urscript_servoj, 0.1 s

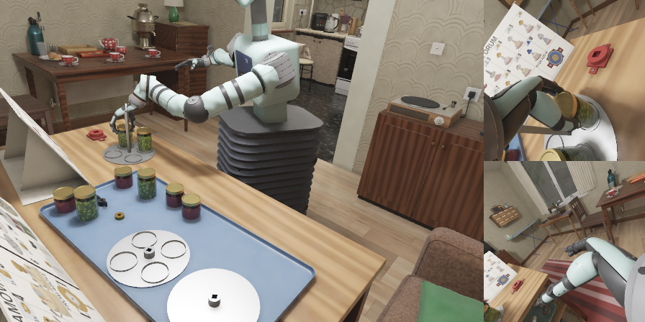R joints -49 28 53 139 109 -39 59, 274 -446 223, 72 63 -29, 63 -77 -11, 81, tips 13 -10 103, 18 89 104, 3 90 105. L joints 73 15 -58 76 56 -102 104, 592 -35 75, 0 1 -100, -100 -8 0, 47, tips 12 -9 105, 18 -68 105, 3 -69 105. Torso joints 193. Base. Camera 617 1276 607, -34 -82 -45, -94 34 8
servoj([-0.8474, 0.4890, 0.9184, 2.4181, 1.8965, -0.6784, 1.0274]) # right
rq_move(0) # right
set_thumb([0.013, -0.010, 0.103]) # right
set_index([0.018, 0.089, 0.104]) # right
set_middle([0.003, 0.090, 0.105]) # right
servoj([1.2808, 0.2654, -1.0044, 1.3236, 0.9803, -1.7768, 1.8094]) # left
rq_move(108) # left
set_thumb([0.012, -0.009, 0.105]) # left
set_index([0.018, -0.068, 0.105]) # left
set_middle([0.003, -0.069, 0.105]) # left
set_torso([0.193])
set_base([0.000, 0.000, 0.0000])

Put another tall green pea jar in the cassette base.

servoj([1.2804, 0.2631, -1.0060, 1.3195, 0.9773, -1.7727, 1.8079]) # left
rq_move(183) # left
set_thumb([0.013, -0.021, 0.104]) # left
set_index([0.018, -0.062, 0.105]) # left
set_middle([0.004, -0.064, 0.105]) # left
set_base([0.000, 0.000, -0.0006])
